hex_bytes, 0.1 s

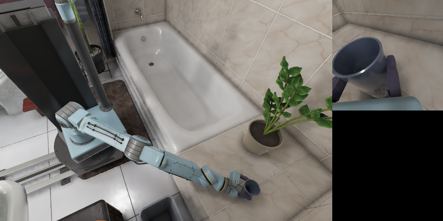R 365 778 143, 91 17 -38, -39 1 -92, 64. Camera 849, 1 79 62, 100 -2 0

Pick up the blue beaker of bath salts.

8008008008008008003E9
